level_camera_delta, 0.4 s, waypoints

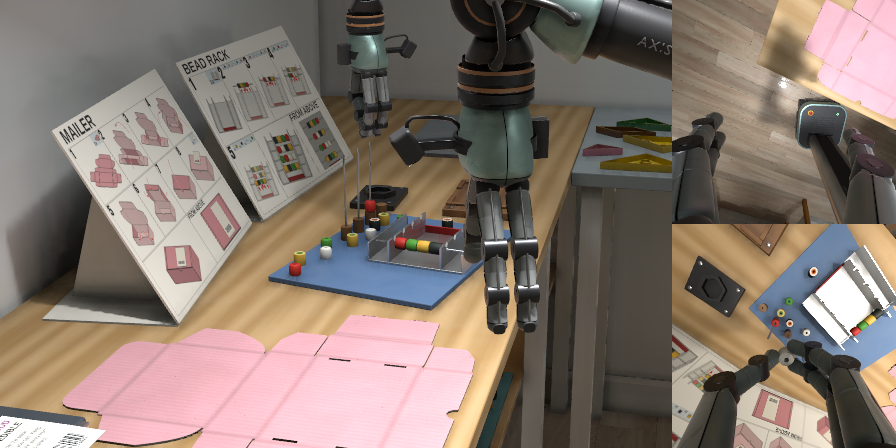R 40 419 1732, 1 100 0, 38 -1 -92, 7, tips 0 -13 145, 12 11 146, -12 11 147. L 120 337 857, 0 100 0, -8 0 100, 126, tips 0 75 145, 12 -74 147, -12 -74 147. Base. Camera 599, -1 32 95, 100 2 0

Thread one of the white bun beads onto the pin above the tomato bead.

R496492518500483500493t500509496i500493497m500494497 L500500500500500500500 B500500500
